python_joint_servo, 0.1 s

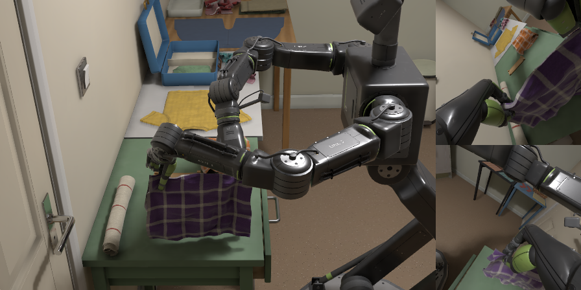R joints 98 -3 -92 72 117 -56 -20, 403 206 997, -14 1 -99, -4 100 1, 0, tips 11 36 124, 18 50 125, 5 51 124, -10 43 56, -22 42 51. L joints 87 40 -79 64 113 -69 -73, 615 210 974, 27 0 -96, -4 100 -1, 0, tips 14 -37 125, 24 -47 125, 7 -49 126, -10 -43 56, -22 -42 51. Torso joints 384. Base. Camera 398 1498 1828, 4 -87 -50, -100 -3 -3
right.servo_j([1.706, -0.059, -1.598, 1.261, 2.047, -0.986, -0.345])
right.gripper.move(0.000)
right.move_thumb(0.011, 0.036, 0.124)
right.move_index(0.018, 0.050, 0.125)
right.move_middle(0.005, 0.051, 0.124)
right.move_ring(-0.010, 0.043, 0.056)
right.move_little(-0.022, 0.042, 0.051)
left.servo_j([1.519, 0.698, -1.375, 1.114, 1.970, -1.213, -1.280])
left.gripper.move(0.000)
left.move_thumb(0.014, -0.037, 0.125)
left.move_index(0.024, -0.047, 0.125)
left.move_middle(0.007, -0.049, 0.126)
left.move_ring(-0.010, -0.043, 0.056)
left.move_little(-0.022, -0.042, 0.051)
torso.move(0.384)
base.move(0.000, 0.000, 0.000)

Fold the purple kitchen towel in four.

right.servo_j([1.673, 0.020, -1.628, 1.355, 2.022, -0.946, -0.348])
right.move_thumb(0.018, 0.059, 0.115)
right.move_index(0.020, 0.035, 0.119)
right.move_middle(0.005, 0.042, 0.119)
right.move_little(-0.021, 0.042, 0.051)
left.servo_j([1.490, 0.662, -1.396, 1.121, 1.958, -1.162, -1.262])
left.move_thumb(0.018, -0.060, 0.115)
left.move_index(0.020, -0.037, 0.120)
left.move_middle(0.005, -0.038, 0.120)
left.move_little(-0.021, -0.042, 0.051)
